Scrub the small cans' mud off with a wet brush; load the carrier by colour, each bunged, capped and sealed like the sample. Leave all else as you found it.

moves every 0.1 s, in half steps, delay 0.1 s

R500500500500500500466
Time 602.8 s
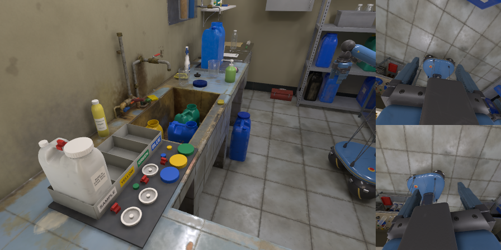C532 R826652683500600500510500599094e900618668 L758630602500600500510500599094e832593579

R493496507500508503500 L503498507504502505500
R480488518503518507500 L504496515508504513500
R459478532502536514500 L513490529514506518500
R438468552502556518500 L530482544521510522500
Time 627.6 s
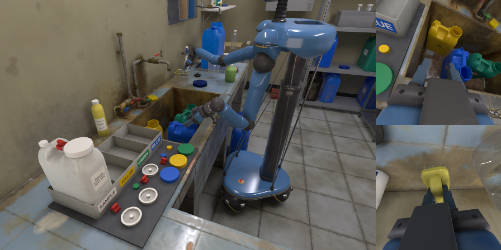C532 R487654746450587505491500400024e574616689 L497654505431564533532485594050e590665520

R500446500
R501468498
hold
hold
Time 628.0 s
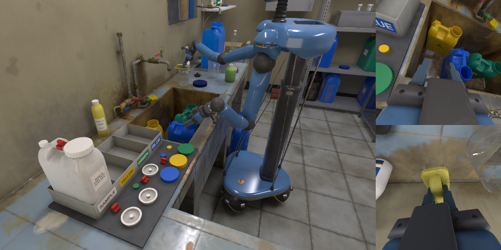C532 R488644746450587504491500400024e573612690 L498654505431564533532485594050e590665520

hold
hold
R493496493508490499500 L494490515
R481492482518478498500 L487478535502500501500
R465488467531460495500 L477464560502500504500
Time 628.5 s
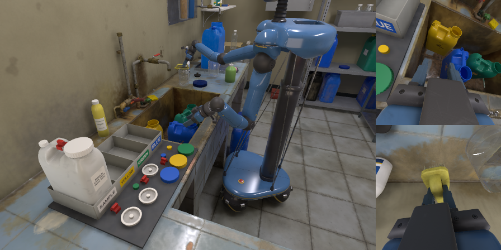C532 R487644746450587505494502400024e573612689 L497653506431564533532485594050e589665521

R454486455542446493500 L468450583504502505500
R447484447549438491500 L463440596505502504500
R445484443551434490500 L462436601506500505500
R448482443551434487500 L462436604508498506500
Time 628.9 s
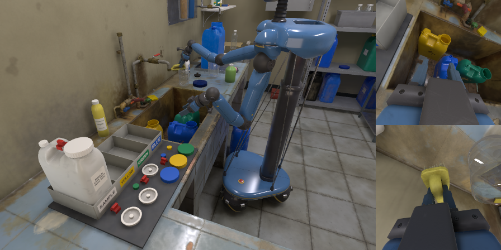C532 R478641736452587512532530410024e567613683 L490643523430562535532484593050e583664522

R454486440551434485500 L462436604510496507500
R458488438550434482500 L462434604513494507500
R463494434548434478500 L462434604514494505500
R471500430547434472500 L462434604514494505500
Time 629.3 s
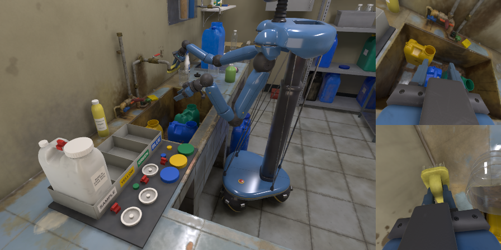C532 R467638723453586522573551454024e561612673 L482629546426556537530478593050e571661527

R483506428543434467500 L464434602516492504500
R497516419536436464500 L464434602519490504500
R509528413527442463500 L464434602520488502500
R521544406513452468500 L465432603520488502500
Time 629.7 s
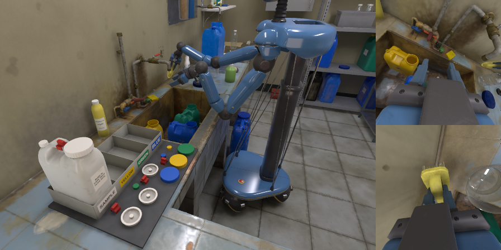C532 R462640707462588528592536512024e556613663 L473614569422549539525468591050e558655538

R527554401499464474500 L466432601520488502500
R526564398487474488500 L465434603523488502500
R521570399476478500500 L465434603524486500500
R517574401470478508500 L466436601524486500500
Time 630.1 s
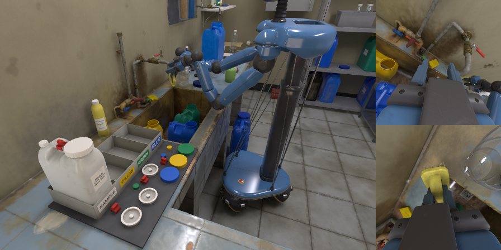C532 R467651685471593520589519540024e558622653 L465600592418542539517453587050e549645554

R511574399469476515500 L467438604527484497500
R509574398468472521500 L468444605531482491500
R506572399466472527500 L469454608538480485500
R506570399463476530500 L471472609546474474500
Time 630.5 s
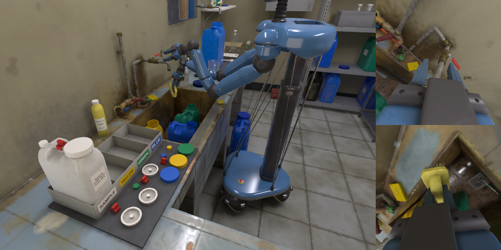C532 R470668663461592493578538550024e568637649 L458586615415538536504435576050e543632570

R508568400462482532500 L476488606552470461500
R508564403461488531500 L480508596554464455500
R509558413460494528500 L483522582550462455500
R508544434468498521500 L488524558537470462500
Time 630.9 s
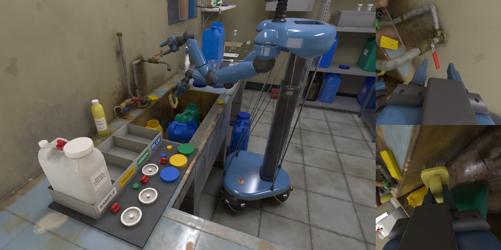C532 R472683641445575463558567547024e581649645 L452583639418547532469416545050e541614584

R505526459478502514500 L494520533523482475500
R501512481488502506500 L498514513512490487500
hold
R500498500
